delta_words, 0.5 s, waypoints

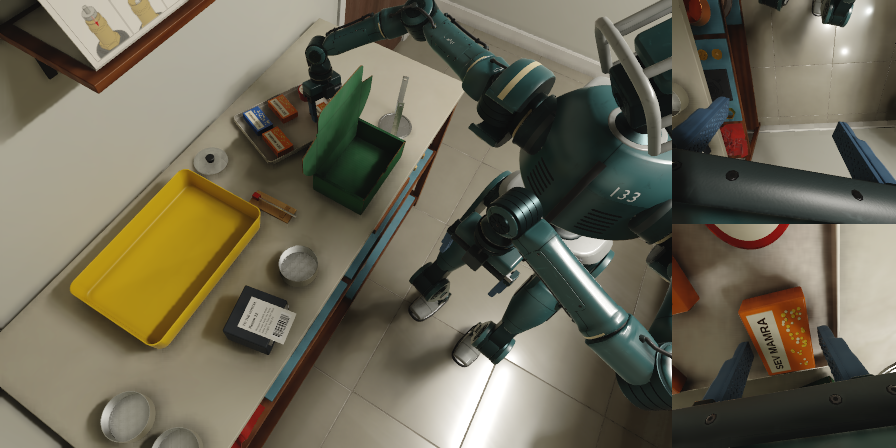R 16 1038 967, 12 98 -18, 81 1 59, 69. L 291 757 328, 0 100 0, 68 0 -74, 110. Base. Camera 1071, 4 88 48, 100 -5 0

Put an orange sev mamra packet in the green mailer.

R down 7 near 1 tipaway 0 close 3 L right 0 B500500500
